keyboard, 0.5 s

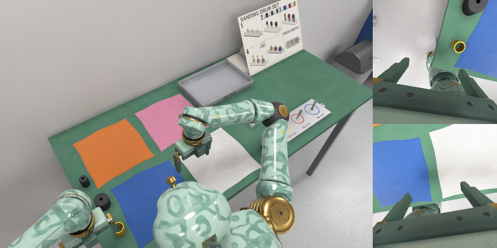R 24 814 532, 0 100 0, 80 0 60, 110. L -255 814 260, 0 100 0, 80 0 60, 110. Base. Camera 958, 0 76 65, 100 0 0

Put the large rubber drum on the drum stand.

B 7 40 -1.5
